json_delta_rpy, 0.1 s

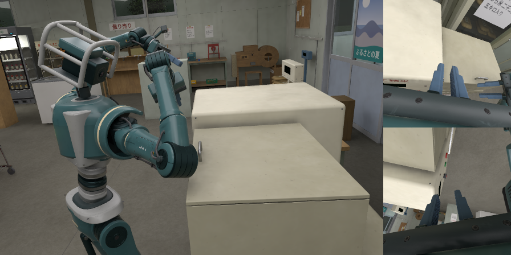R 226 -272 1344, 50 40 -77, -84 45 -31, 30. L 374 -137 1463, 35 -76 -55, -81 -54 23, 14. Camera -360 -1041 1589, 61 72 -33, 74 -67 -8

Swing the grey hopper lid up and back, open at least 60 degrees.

{"right": {"position": {"x": -9.7, "y": -20.3, "z": -4.3}, "rotation": {"roll": -0.4, "pitch": 0.0, "yaw": -2.1}}, "left": {"position": {"x": -5.9, "y": -13.8, "z": -5.1}, "rotation": {"roll": -0.7, "pitch": -1.1, "yaw": -1.3}}}
